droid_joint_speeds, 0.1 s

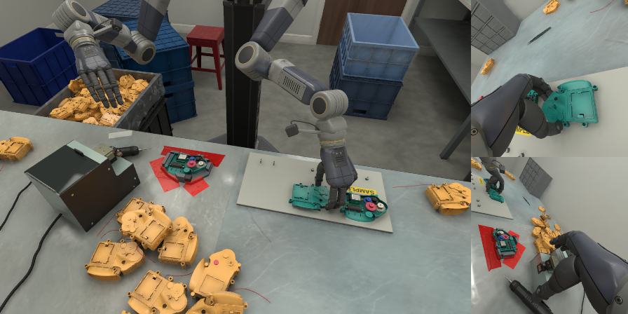R joints 55 34 -37 98 67 -84 -43, 513 -240 193, 24 24 -94, 66 67 34, 96, tips 15 -12 123, 21 106 124, 4 106 125, -13 107 122, -28 104 102. L joints -26 46 75 76 -32 -55 -20, 582 353 23, 0 0 -100, -89 -45 0, 52, tips 15 -11 124, 23 -81 125, 7 -74 125, -10 -40 59, -21 -40 54. Torso joints 566. Base. Camera 1067 217 611, -69 -15 -71, -22 98 0

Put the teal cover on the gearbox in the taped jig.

[0.00, 0.00, 0.00, 0.00, 0.00, 0.00, 0.00, 0.00, 0.000, 0.000, 0.000, 0.000, 0.000, 0.000, 0.000, 0.000, 0.000, 0.000, 0.000, 0.000, 0.000, 0.000, 0.000, -0.05, 0.04, -0.03, 0.13, -0.04, -0.13, 0.01, 0.61, 0.000, 0.000, 0.000, 0.000, 0.000, 0.000, 0.000, 0.000, 0.000, 0.000, 0.000, 0.000, 0.000, 0.000, 0.000, 0.000, 0.000, 0.000, 0.00]
